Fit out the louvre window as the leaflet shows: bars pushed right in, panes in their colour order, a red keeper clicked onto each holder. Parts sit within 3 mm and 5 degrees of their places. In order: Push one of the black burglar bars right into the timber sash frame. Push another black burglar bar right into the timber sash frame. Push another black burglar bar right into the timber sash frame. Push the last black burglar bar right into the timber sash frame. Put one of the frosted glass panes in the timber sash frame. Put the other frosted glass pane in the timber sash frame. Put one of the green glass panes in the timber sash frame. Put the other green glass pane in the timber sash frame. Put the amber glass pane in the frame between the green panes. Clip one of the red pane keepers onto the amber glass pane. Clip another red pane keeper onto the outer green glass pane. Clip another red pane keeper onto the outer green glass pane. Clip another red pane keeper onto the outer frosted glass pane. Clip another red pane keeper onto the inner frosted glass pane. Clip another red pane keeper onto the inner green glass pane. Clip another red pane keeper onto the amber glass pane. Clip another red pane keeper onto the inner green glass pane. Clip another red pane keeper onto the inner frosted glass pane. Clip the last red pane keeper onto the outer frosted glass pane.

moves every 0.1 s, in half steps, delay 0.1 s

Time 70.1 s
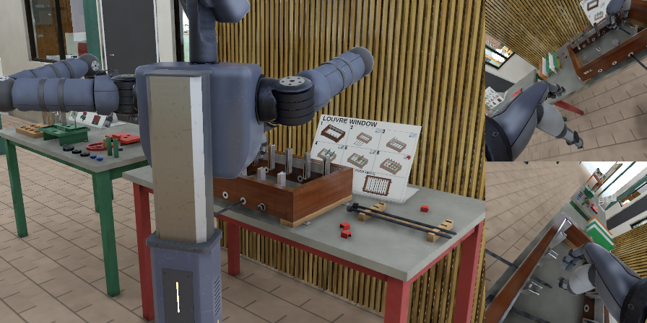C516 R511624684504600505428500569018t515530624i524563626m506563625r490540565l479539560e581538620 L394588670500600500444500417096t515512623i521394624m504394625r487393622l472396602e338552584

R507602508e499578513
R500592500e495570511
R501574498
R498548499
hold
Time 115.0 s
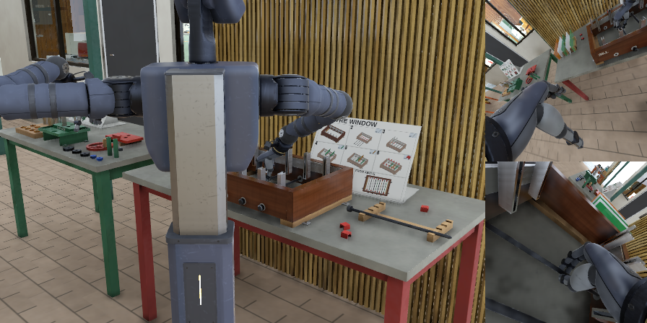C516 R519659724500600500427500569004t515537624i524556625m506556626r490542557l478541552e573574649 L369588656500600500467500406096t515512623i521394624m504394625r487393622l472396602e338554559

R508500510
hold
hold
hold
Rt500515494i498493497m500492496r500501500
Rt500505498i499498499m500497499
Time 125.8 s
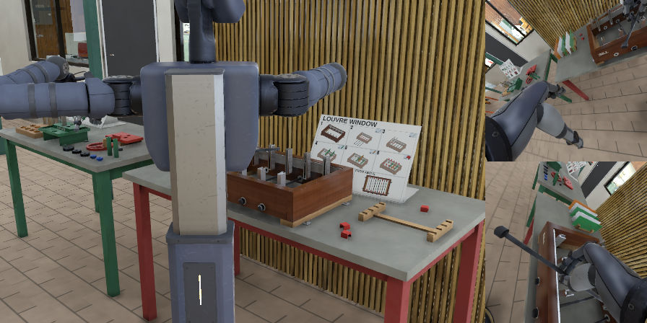C516 R479619683499600500468500595005t515536624i523557625m506556626r490542557l478542551e567552656 L369588657500600500467500406096t515512623i521394624m504394625r487393622l472396602e338553559

R397496455500474500500
R398498453499474502500e415496527
R398502453499474502500e415496522
R400508454502474501500t500514495m500493497r500501499e408506517
R402520455502476501500e411516512
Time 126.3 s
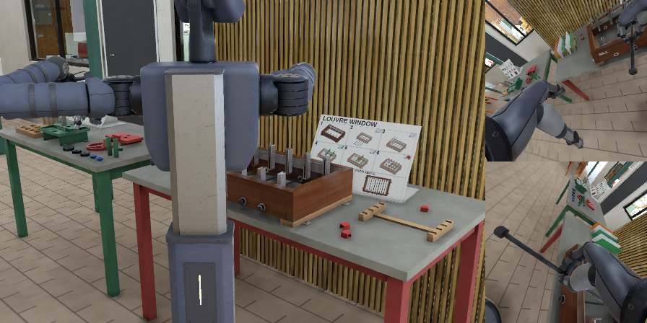C516 R451619671500600499446500584005t515536624i523557625m506556626r490542557l478542551e543553664 L369588656500600500467500406096t515512623i521394624m504394625r487393622l472396602e338553559

R408540460499478502500e416528505
R422562464499480502500e428560498
R440584472502484501500e457602489
R460600482502488501500e476630476
R480608491499494502500e495638463
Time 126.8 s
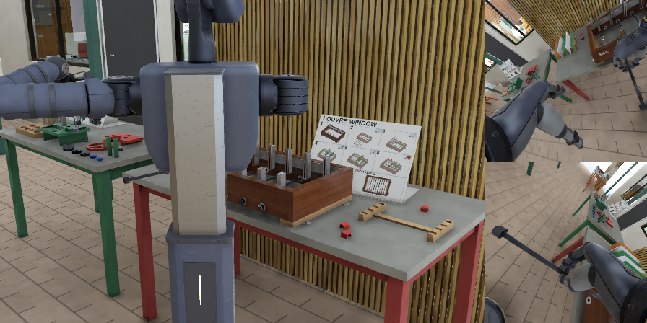C516 R428632660500600500430500571005t515536624i523557625m507556626r490543556l478542551e523567665 L369588656500600500467500406096t515512623i521394624m504394625r487393622l472396602e338553559

R494610495e508630453
R501598498e510604454
R503576499502500501500e506564468
R504544502
hold
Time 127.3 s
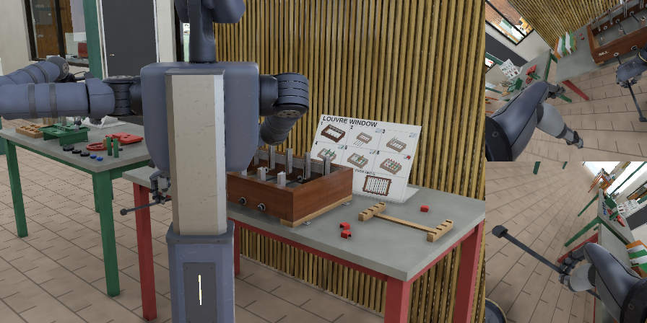C516 R425657659500600499428500569005t515536624i523557625m507556626r490543556l478542551e523597654 L369588656500600500467500406096t515512623i521394624m504394625r487393622l472396602e338554559

hold
hold
hold
hold
hold
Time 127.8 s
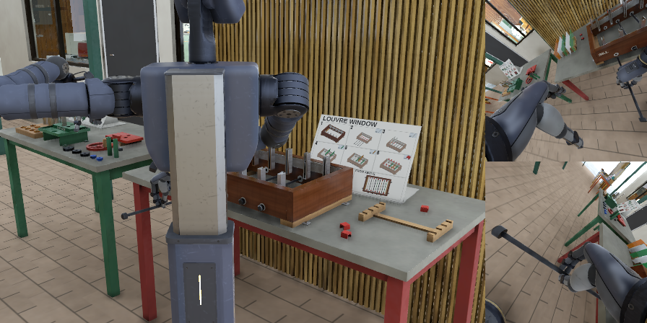C516 R425659659499600500428500569005t515536624i523557625m507556626r490543556l478542551e523598654 L369588656500600500467500406096t515512623i521394624m504394625r487393622l472396602e338554559

R508502506502500496500
R512502512505498494500
R510500511
hold
hold
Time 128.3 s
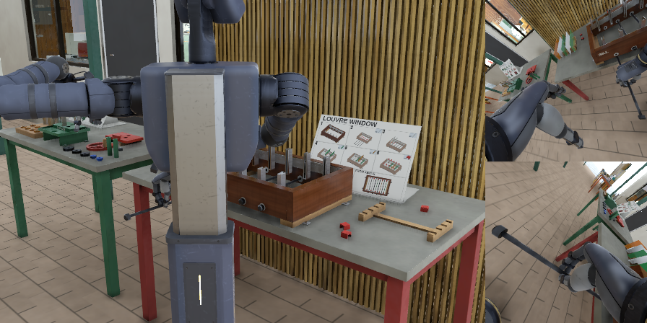C516 R427659661502600502427500569005t515536624i523557625m507556626r490543556l478542551e523597654 L369588656500600500467500406096t515512623i521394624m504394625r487393622l472396602e338554559

hold
hold
hold
hold
R504498502
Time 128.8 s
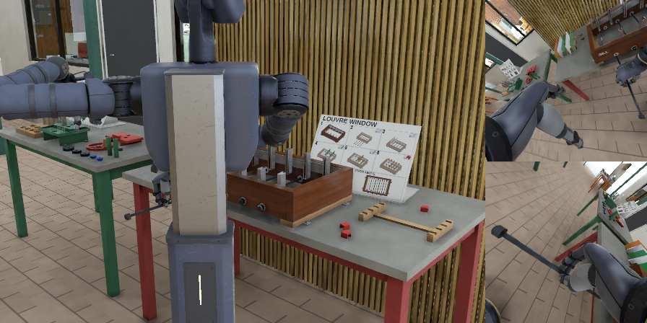C516 R427659661502600502427500569005t515536624i523557625m507556626r490543556l478542551e524597654 L369588656500600500467500406096t515512623i521394624m504394625r487393622l472396602e338554559

R506496505
R509498509
R509498509
R509500509
R509500509
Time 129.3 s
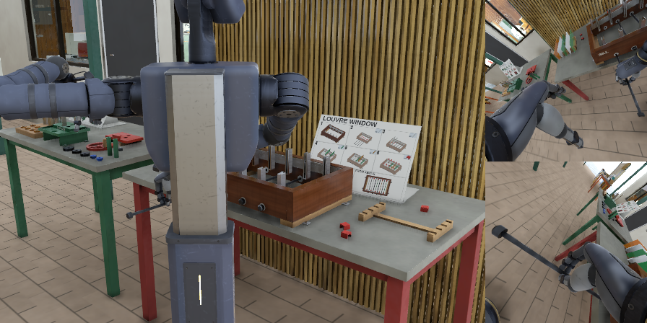C516 R429659662502600502427500569005t515536624i523557625m507556626r490543556l478542551e525596655 L369588656500600500467500406096t515512623i521394624m504394625r487393622l472396602e338554559

hold
hold
hold
R511502509
R521504521503500499500
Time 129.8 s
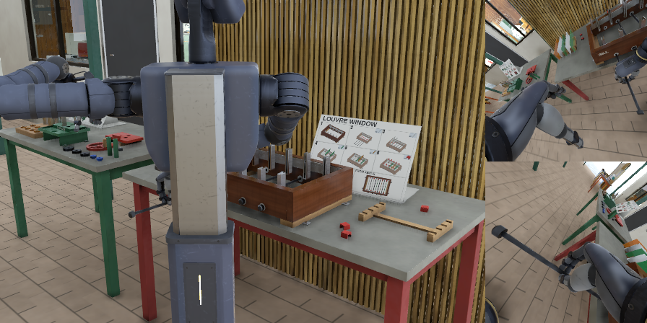C516 R430658664502600502427500569005t515536624i523557625m507556626r490543556l478542551e527596655 L369588656500600500467500406096t515512623i521394624m504394625r487393622l472396602e338554559

R533504533
R541502541
R548500549e542474510
R551500552e542472508
R552502555t501514495i500494498m499492496e543474507
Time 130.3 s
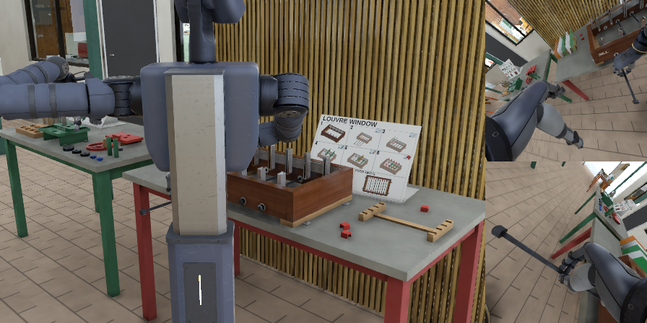C516 R439659673503600503427500569005t515536624i523557625m507556626r490543556l478542551e535593656 L369588657500600500467500406096t515512623i521394624m504394625r487393622l472396602e338554559

R551500552
R547500546
R537500539
R520500523
R507500508
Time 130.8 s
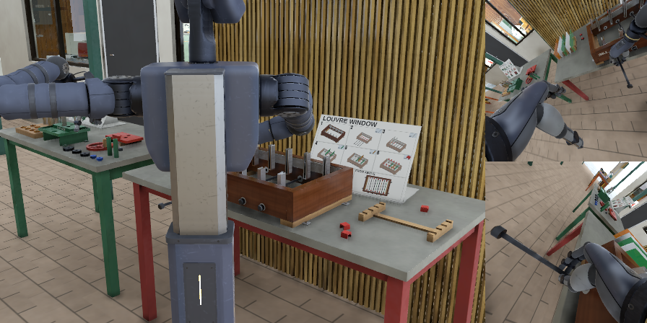C516 R452659686503600503427500569005t515536624i525556625m506556626r490543556l478542551e545588657 L369588657500600500467500406096t515512623i521394624m504394625r487393622l472396602e338554559

hold
hold
Rt501510496i499496498m500494497
Rt500504499i500499499m500498499
Rt500499500i500501500m500501500
Rt500498500i500502500m500502500
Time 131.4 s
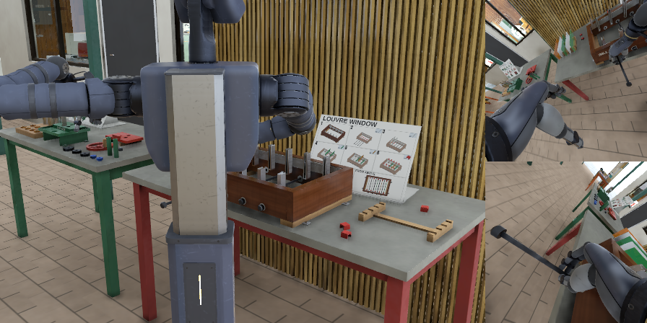C516 R453659687503600503427500569006t515536624i525557625m506557626r490543556l478542551e546587657 L369588657500600500467500406096t515512623i521394624m504394625r487393622l472396602e338554559

Rt500497500i500504500m500504500
R501504498t500494500i500507500m500508500r500500503l501498502
Rt500495500r500499504l500499503
Ri499504500r500498507l501498506
Ri499501500r500499504l500499504
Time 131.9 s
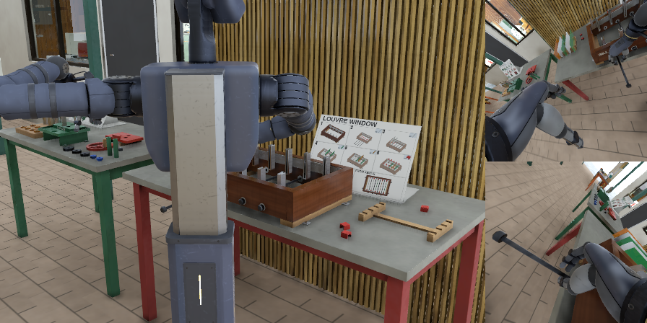C516 R452659687503600503427500569016t515532624i525562625m506563626r490542558l479541552e546588657 L369588656500600500467500406096t515512623i521394624m504394625r487393622l472396602e338554559

R500502500m500500499r500501503l500500503
R500496500t500501500i500501500m500499499r500499504l500500503
R500470500i500499500m500498500r500500502l500500502
R500440500e509458515
R501416503r500500501e511442518
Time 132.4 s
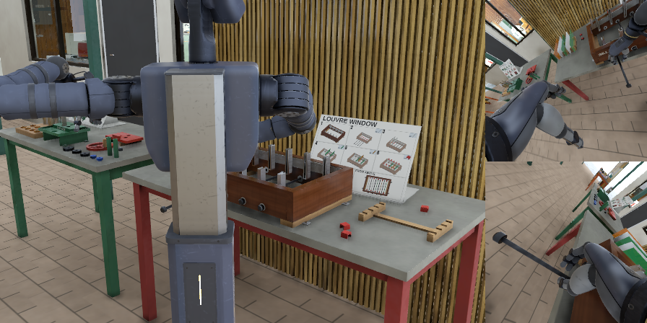C516 R453656687503600503427500569019t515530624i524565625m506564625r490541565l478540559e546586657 L369588656500600500467500406096t515512623i521394624m504394625r487393622l472396602e338554559

R505406504e515438516
R518408519501500498500r500499501e521436512
R534418536e531440505
R549436551e540446499
R561454563501500498500
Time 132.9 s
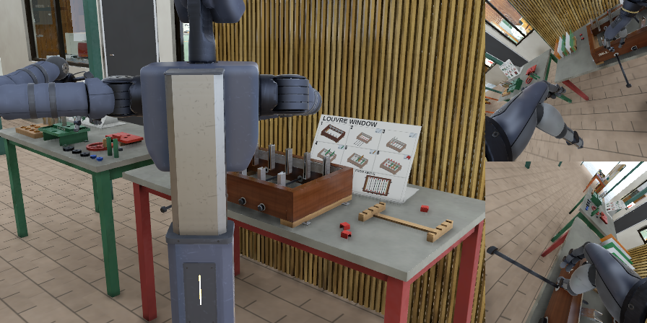C516 R456633691503600504427500569018t515530624i524563625m506563625r490540566l478540559e552571661 L369588656500600500467500406096t515512623i521394624m504394625r487393622l472396602e338553559

R566464568
R568468568
R567476570501500498500
R563490569
R547532550e511502494
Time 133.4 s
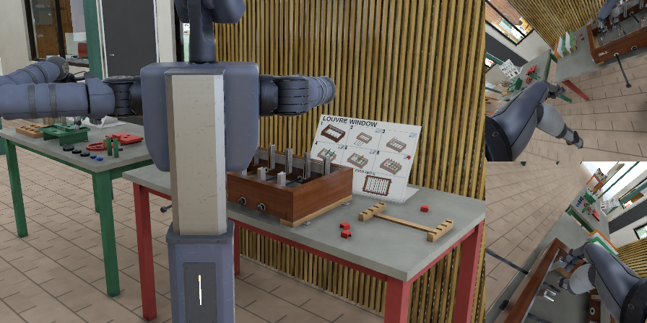C516 R474622709504600504427500569018t515530624i524563625m506563625r490540566l478540559e562563658 L369588656500600500467500406096t515512623i521394624m504394625r487393622l472396602e338554559

R530574529
R514598513503500499500
R503600503
R498584499
R501562498
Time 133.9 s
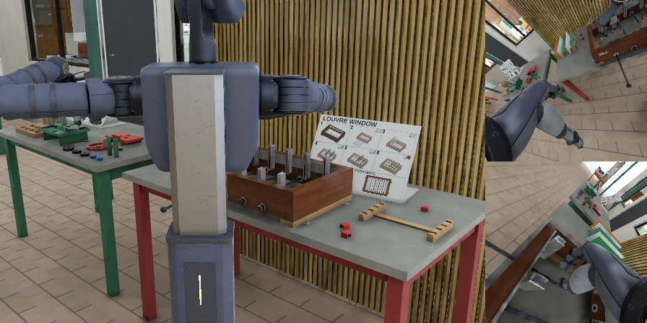C516 R481640717505600505427500569018t515530624i524563625m506563625r490540566l478540559e562571657 L369588656500600500467500406096t515512623i521394624m504394625r487393622l472396602e338554559

R501534498
hold
hold
hold
hold
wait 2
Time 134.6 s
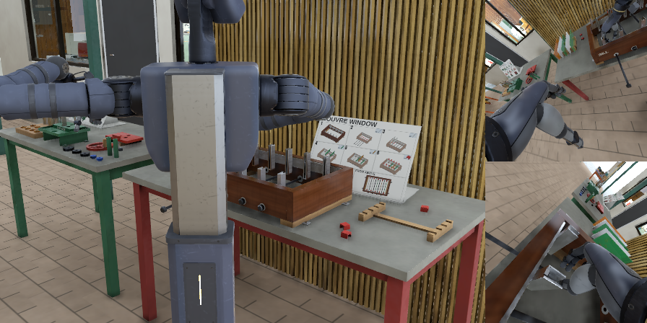C516 R481648717505600506427500569018t515530624i524563625m506563625r490540566l478540559e560576656 L369588656500600500467500406096t515512623i521394624m504394625r487393622l472396602e338554559

R500526500
R502546501
R501550498498500499500e487516500
R500540500e488510501
R498524499
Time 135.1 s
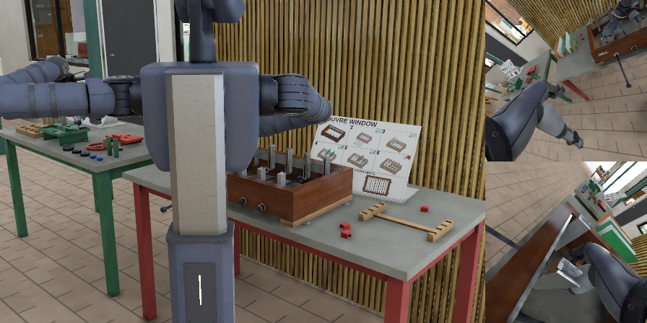C516 R481656717505600505427501569018t515530624i524563625m506563625r490540566l478540559e558579656 L369588657500600500467500406096t515512623i521394624m504394625r487393622l472396602e338553559

hold
hold
R502502501t500504500i500497500m500495500
Rt500505500i500496500
Ri500496500m500494500
Rt500504500i500496500m500494500
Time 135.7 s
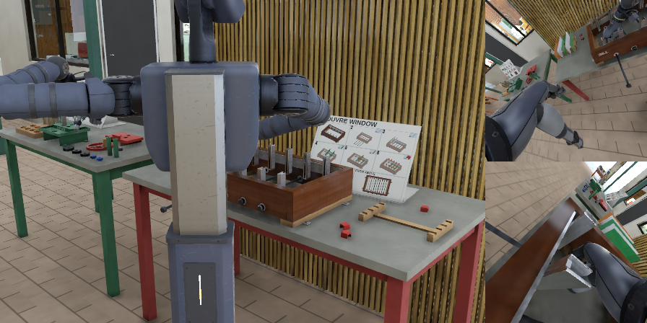C516 R481658717505600505427500569010t515534624i524560625m506559626r490540566l478540559e557580656 L369588656500600500467500406096t515512623i521394624m504394625r487393622l472396602e338553559

Rt500502500i500496500m500494499
Rt500499500i500496500m500500499
Ri500496500
Rt500505499i500499500m500496499
Rt501514496i499496498m499492497r500500498l501500499
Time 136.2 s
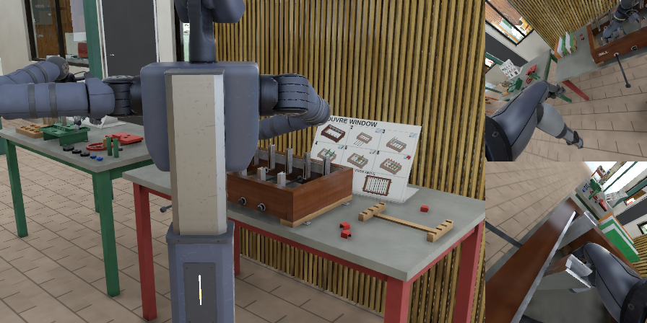C516 R481658717505600505427500569008t515533625i524556626m506557625r490540566l478540559e557580656 L369588656500600500467500406096t515512623i521394624m504394625r487393622l472396602e338553559

Rt502520493i498493497m499490496r500500497l501500497
Rt502522492i498491496m499489495r500500497
Rr500500497l501500498
Rt502520493r500500497l501501498
Rr500500497l500500498
Rm499489494r500500497l500500498
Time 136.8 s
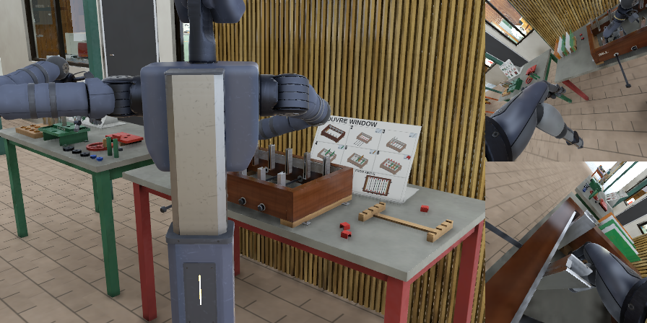C516 R481658717505600505427500569004t515536624i524556625m506555626r490540562l479540556e557580656 L369588656500600500467500406096t515512623i521394624m504394625r487393622l472396602e338553559

R502504501499500502500t502520492r500500497l500500498
R509508509495500506500
R518512519489502510500r500501498l500501498
R530512531
R535508538497500503500
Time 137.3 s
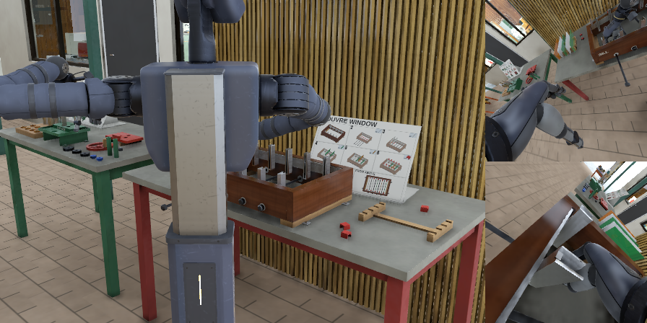C516 R483659719501600501428500569004t515536624i524556625m506555625r490540558l479540553e557581656 L369588656500600500467500406096t515512623i521394624m504394625r487393622l472396602e338553559

R540504543r499501499l500501499
R538502542
R536504536
R531502532t502515495i499494498m499492496r500501499
R519502520t500505499i500498500m500497499r501500500
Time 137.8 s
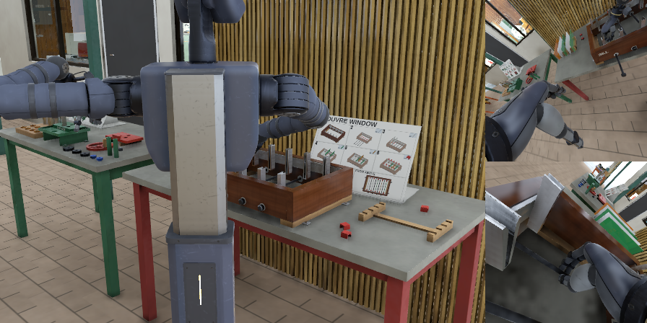C516 R492659729500600499428501569004t515536624i524556625m506555625r490541557l478542551e556583656 L369588656500600500467500406096t515512623i521394624m504394625r487393622l472396602e338553559

Rt500499500i500501500m500501500
Rt500498500i500502500m500502500r500499501
Rt500497500i500503500m500503500
Rt500496500i500504500m500504500
Ri500504500m500505500r500500503l500500503
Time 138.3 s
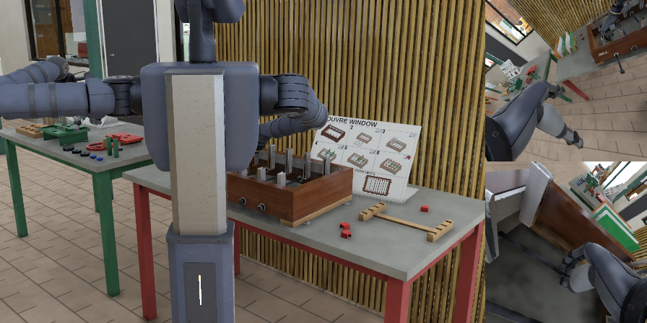C516 R495659731500600499428501569010t515533625i524558625m506558626r490541557l478542551e555583656 L369588656500600500467500406096t515512623i521394624m504394625r487393622l472396602e338553559

Rt500499500l500498505
Ri500502500r500501505l500499503
Rr500499505l501498505
R496502498r500499504
R482502483r500499503
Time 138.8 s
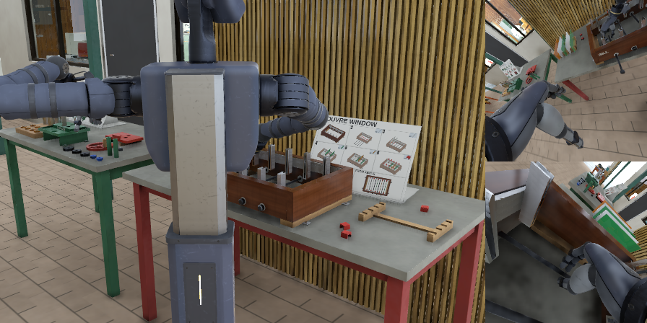C516 R495659731500600499428501569017t515531625i524562625m506562626r490541562l478540556e555583656 L369588656500600500467500406096t515512623i521394624m504394625r487393622l472396602e338553559

R464502464r500500502l500500502e510482502
R454502452e509478504
R451502449e505484504
R457504454e504492502
R468504465e502494501
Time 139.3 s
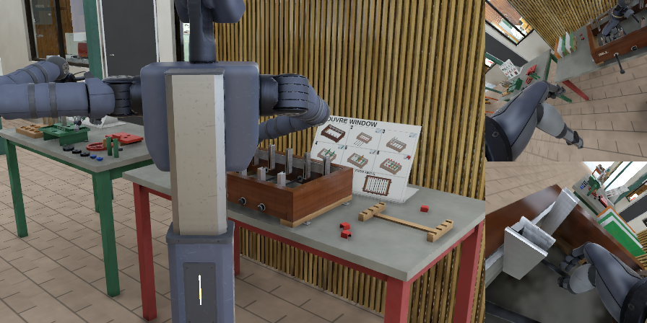C516 R486660722500600500428501569017t515531625i524562625m506563626r490540566l479539560e557580656 L369588656500600500467500406096t515512623i521394624m504394625r487393622l472396602e338553559

R482504481
R493502492
hold
R500502500t500505500i500496500m500495500
Rt500506500i500495500m500494500
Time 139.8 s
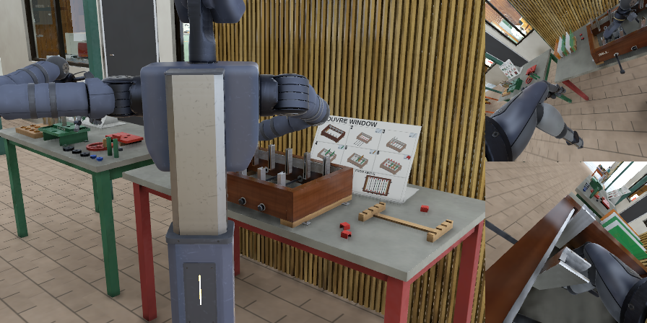C516 R481660717500600499428501569017t515531625i524562625m506563626r490540566l479539560e557580656 L369588656500600500467500406096t515512623i521394624m504394625r487393622l472396602e338553559

Rt500506500i500495500m500494500
Rt500506499i500495500m500494499
Rt500501499i500495500m500499499
Rt501507498i499498499m500497498
Rt502515495i498495498m500494497r500501498l500500498
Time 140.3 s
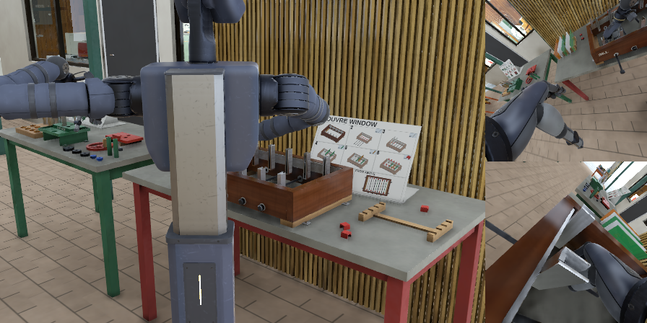C516 R481660717500600499428501569007t515535625i525557626m506557626r490540566l479539560e557580656 L369588656500600500467500406096t515512623i521394624m504394625r487393622l472396602e338553559

Rt502522492i498492496m500491496r500500497l501500497
R503502503t502522492i498491496m499490495
R519502520r500500497l501501497
R537502539t502520492m499489495r500500497
R548502549l500500498
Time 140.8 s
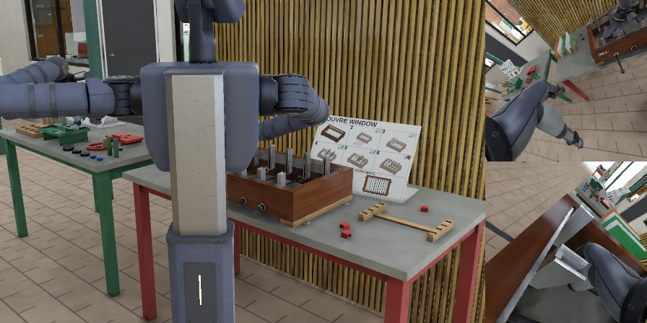C516 R481660718500600499428501569005t515537624i524557625m506557625r490540563l479539557e557580656 L369588656500600500467500406096t515512623i521394624m504394625r487393622l472396602e338553559

R549500551r500500497l500500498
R549500551
R545500550r500501497l500501498
R539502540
R533500533
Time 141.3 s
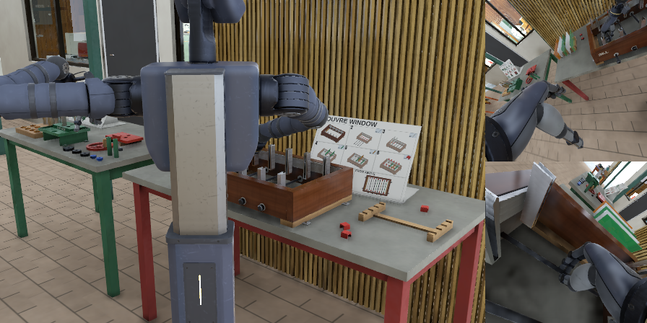C516 R495660732500600499428501569004t515537624i524557625m507557626r491540558l479540553e555583656 L369588656500600500467500406096t515512623i521394624m504394625r487393622l472396602e338553559

R524500524r499501499l500501498
R518500519
R514500517
R516500518r500501499
R515502516
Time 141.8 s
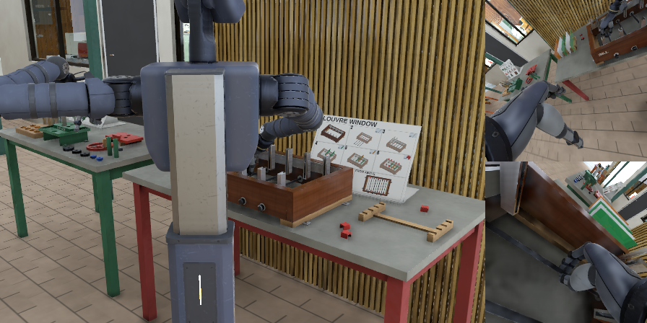C516 R502660739500600499428501569004t515537624i524557625m507557626r490542557l478542551e551585656 L369588656500600500467500406096t515512623i521394624m504394625r487393622l472396602e338553559

R515502516
hold
R505500504
hold
hold
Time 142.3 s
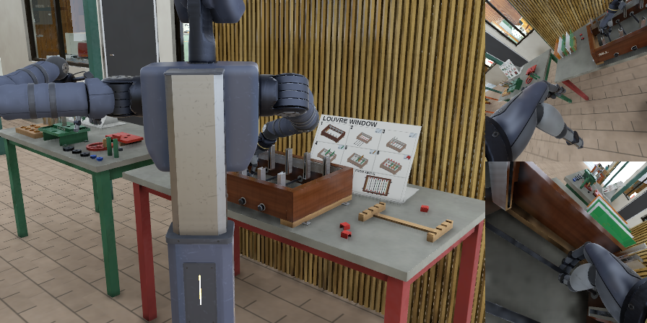C516 R504660741500600499427501569004t516537624i524557625m507557626r490542556l478542551e548586657 L369588656500600500467500406096t515512623i521394624m504394625r487393622l472396602e338553559

hold
Li501500500r500508501l500501501
Li502500500m501500500r500538496l502520507
Li502500500m502500500r502563471l505552498
Lr502553450l507562471
Lr502525452l505540452
Lr501504474l502513463
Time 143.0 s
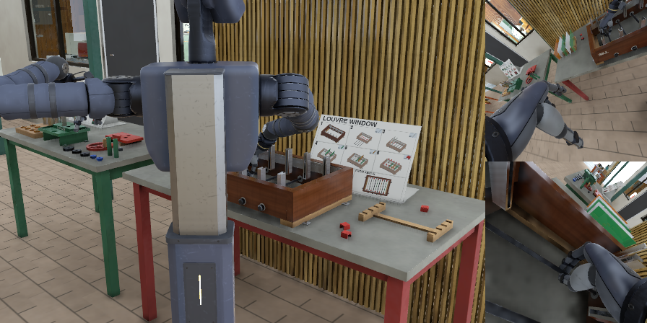C516 R504660741500600499427501569004t516537624i524557625m507557626r490542556l478542551e548586657 L369588656500600500467500406096t515512623i523394624m506394625r489456594l477449599e338553559

Ll500500483
Lr500500498
Rt500510497i499495499m499494498 Lt500499500m500501500r500500498l500499497
Rt499500500i500499500m500499500
Rt500498500i500501500m500501500
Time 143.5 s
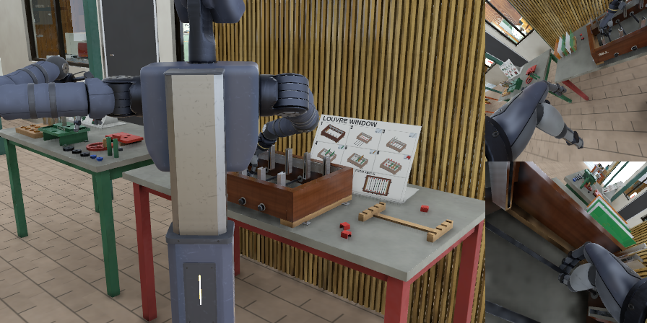C516 R504660741500600499427501569005t516537624i524557625m507557626r490542556l478542551e548586657 L369588656500600500467500406096t515512623i523394624m506394625r490460567l478461560e338553559

Rt500498499i500503499m500503499 Ll501500500
Rt500497499i500504499m500504499
Rt500494500i500507500m500507500r500499502l500499501
Rt500495500i500504500m500505500r500497503l500498505
Ri500502501m499503500r500498506l500499504
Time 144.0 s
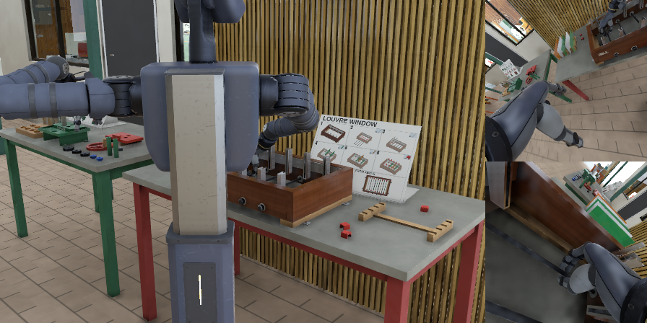C516 R505659742500600499428501569015t515532624i524562625m507562625r490542556l478541551e548586657 L369588657500600500467500406096t515511623i523394624m506395625r490460566l479461560e338553559

Rl501498504
Rr500500503l501499504
Rr500500502l501499504
Rr500500502
R503484499r500500502 L507506503500504500500t500487501i501511501m500508500
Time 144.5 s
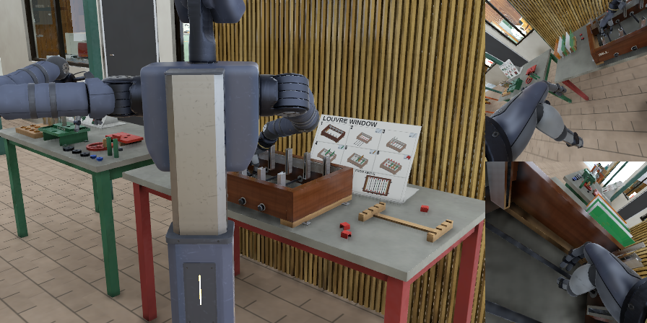C516 R504659742500600499428501569020t516529624i524564626m506565625r490540563l479539558e548586657 L369588656500600500467500406096t515511623i523394624m506395625r490460566l479461560e338553559

R504450495r500500502e542460500 L518512513500512500500t500483501i501515501m500512500
R521430479502504501500r500500502e578444494 L532520521500520500500t500485501i500513500m500512500
R540436452500508500500 L544526529500526500500t500487500i500511500m500512500
R556446431499512502500 L553530533500532500500t500485500i500512500m500512500
R559448424499512502500 L559532538500536500500t500486500i500512500m500512500
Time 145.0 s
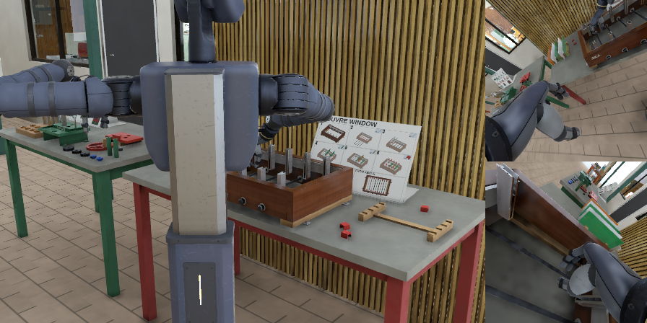C516 R507649738500600500429500571020t516529624i524564626m506565625r490540566l479539559e563576655 L374591660500600500457500410071t515495624i524410625m506407625r490460566l479461560e335553566

R559448424497512501500 L560534541500536500500t500489500i500512500m500512500
R558448426498512499500e583450439 L559536540500536500500t500491500i500512500m500512500
R558450426498512499500e574454435 L559536540503538499500t500492500i500512500m500512500
R558448426497512501500 L560534541503538499500t500492500i500505500m500512500
R560448426499512502500 L560534541500538500500t500497500i500506500m500505500
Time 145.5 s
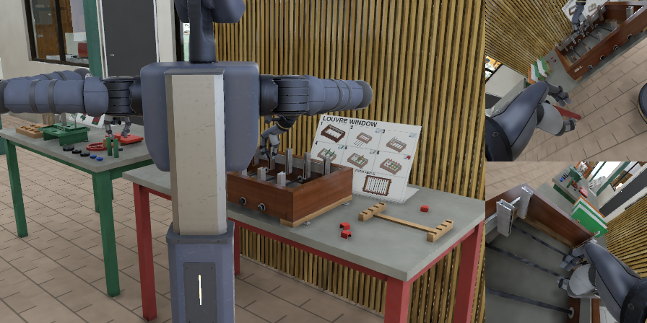C516 R525632716500600500439500579020t516529624i524564626m506565625r490540566l479539559e589563638 L391600672500600500427500432030t515475624i524431626m506429625r490460566l479461560e333554589

R560450426500512500500 L561534539500538500500t500496500m500505500
R560450426498512499500 L560534541500536500500t501494498i499505499m500503499r500500499l500500499
R558448426498512499500 L560534541500536500500t500498500i500501500m501502500r500500501l500501500
R558448426498512499500 L560534541503538499500t500494498i500504499m500503499r500500499l500500499
R560448426498512499500 L560534541503538499500t499502501i500499500m500500501r500500501l500500501
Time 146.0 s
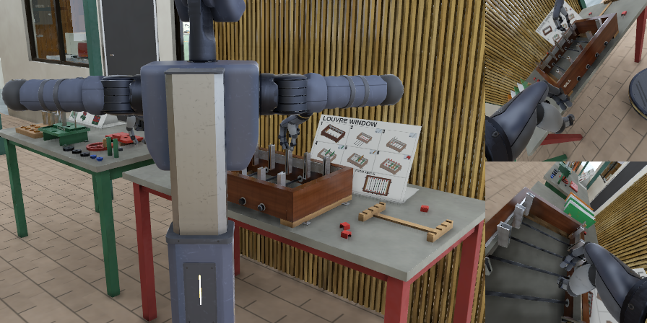C516 R541618696500600501448499586020t516529624i524564626m506565625r490540566l479539559e604557615 L408609683500600499408499462015t516467624i523438625m506437625r490460566l479461559e337557614

R560448426497512501500 L559534540500538500500
R559448428498512499500 L559534540500536500500t500503501m500499500e550518582
R559448428498512499500 L560534541500536500500e555512581
R560448426498512499500 L560534541502538501500e562516577
R560448426500512500500 L560534541502538501500
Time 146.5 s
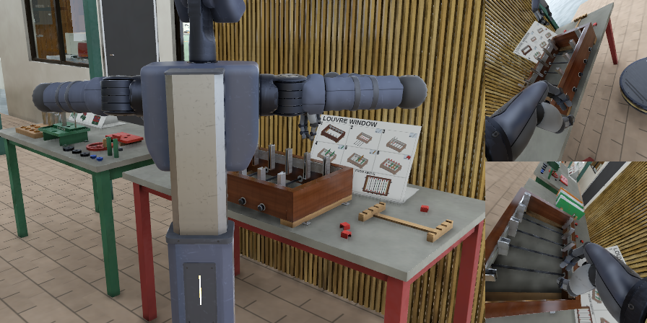C516 R556603677500600500459500591020t516529624i524564626m506565625r490540566l479539559e610555588 L424618694500600499400500496016t515469624i523437625m506437625r490460567l478461560e350563637

R560448426500512500500 L560534541501536498500
R561448425498512499500e483520408 L552542535501532498500
R560446426497512501500e480524414 L540554527502526501500
R552464434497510501500e479524426 L526548516502516501500
R542492447498508499500 L510524507
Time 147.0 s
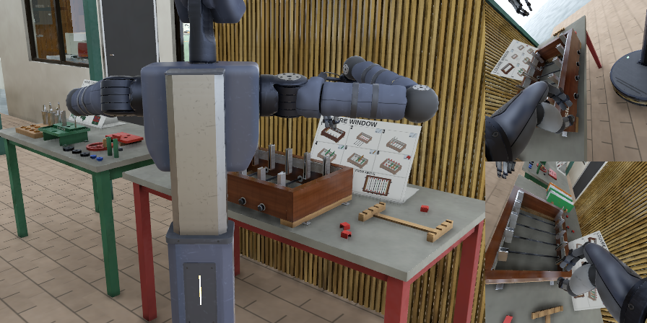C516 R572589657500600501470499595020t516529624i524564626m506565625r490540566l479539559e607558561 L439629704500600500404500528017t515469624i523437625m506437625r490460567l478461560e369570653

R527508464498506499500 L500506500500500500500
R512506484
hold
L499504502
hold
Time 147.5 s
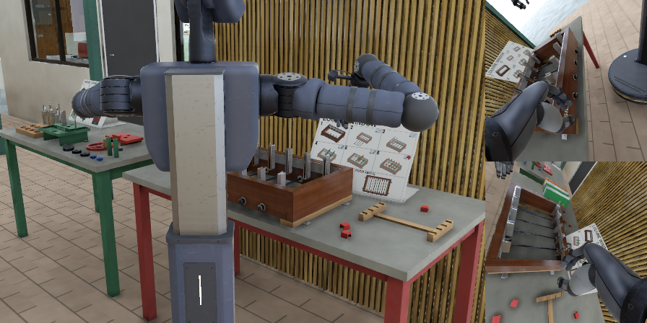C516 R579588649500600500474500597020t516529624i524564626m506565625r490540566l479539559e604561551 L440631705500600500405500530017t515469624i523437625m506437625r490460567l478461560e371571655

B502500503
B507500510
B515500522
R499504506 B524501534
L497506507 B531501545
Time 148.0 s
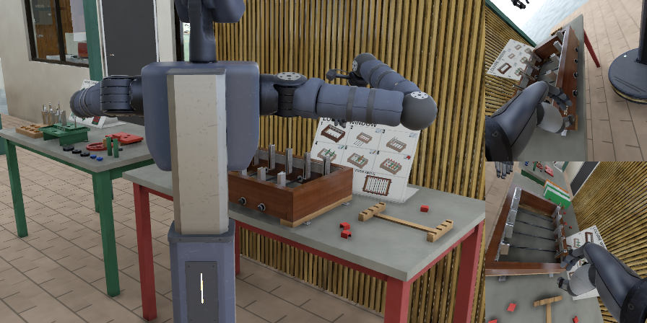C516 R577588654500600500471500596020t516529624i524564626m506565625r490540566l479539559e604561558 L436631706500600500404500527017t515469624i523437625m506437625r490460567l478461560e368572655

R496504509 B538502554
B543502562
L496502498 B548503568
B552504573
B554504577
